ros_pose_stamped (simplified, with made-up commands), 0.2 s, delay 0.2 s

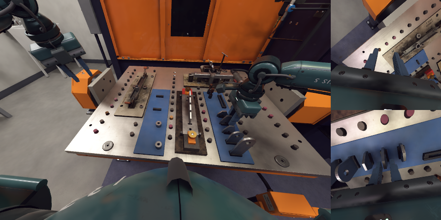R 419 -231 39, 0 0 -100, 100 -1 0, 20. L 457 341 187, 27 0 -96, 63 -76 18, 38. Base. Head 5 45. Camera 110 7 381, 70 6 -71, 9 -100 0
right_pose: {position: {x: 0.4187, y: -0.2313, z: 0.0391}, orientation: {x: 0.709, y: 0.705, z: 0.000, w: 0.001}}
right_gripper: {position: 0.0199}
left_pose: {position: {x: 0.4572, y: 0.3414, z: 0.1865}, orientation: {x: 0.929, y: 0.343, z: 0.126, w: 0.049}}
left_gripper: {position: 0.0378}
base: {forward: 0.0000, left: 0.0000, turn_left: 0.000}
head: {pan: 0.087, tilt: 0.785}

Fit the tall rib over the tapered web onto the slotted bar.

right_pose: {position: {x: 0.4187, y: -0.2313, z: 0.0391}, orientation: {x: 0.709, y: 0.705, z: 0.001, w: 0.001}}
right_gripper: {position: 0.0000}
left_pose: {position: {x: 0.4571, y: 0.3414, z: 0.1865}, orientation: {x: 0.930, y: 0.343, z: 0.126, w: 0.049}}
base: {forward: -0.0001, left: 0.0000, turn_left: 0.000}
head: {pan: 0.085, tilt: 0.784}
